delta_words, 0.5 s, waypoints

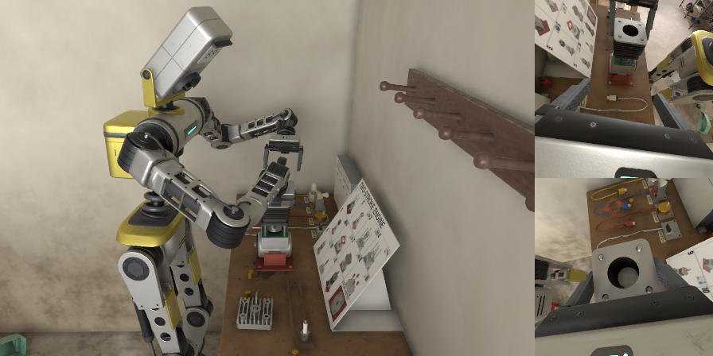R 28 628 1303, -1 74 67, 100 0 1, 94. L 56 579 1510, -12 64 -76, -99 0 16, 110. Base. Camera 830, 0 38 92, 100 -1 0

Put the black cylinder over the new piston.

R down 27 near 1 tipaway 0 close 14 L up 1 B500500500
